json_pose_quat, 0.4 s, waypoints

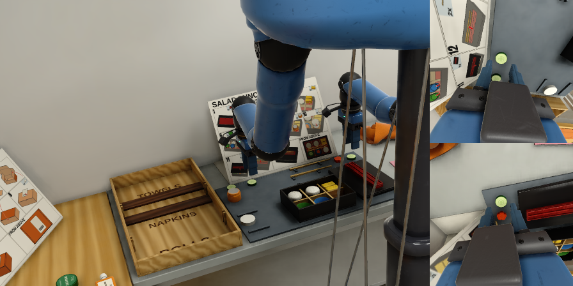R 569 -235 920, -1 0 -100, -100 0 1, 39. L 583 143 920, 0 0 -100, -100 0 0, 40. Base. Camera -873 639 1762, 87 -23 -43, -31 -94 -12
{"right": {"position": [0.569, -0.235, 0.920], "rotation": [0.002, 0.708, -0.707, -0.002], "gripper": 0.039}, "left": {"position": [0.583, 0.143, 0.920], "rotation": [0.001, 0.707, -0.707, 0.000], "gripper": 0.040}, "base": [0.000, 0.000, 0.000]}

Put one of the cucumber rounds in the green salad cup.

{"right": {"rotation": [0.002, 0.708, -0.707, -0.001]}, "left": {"position": [0.583, 0.143, 0.875]}}
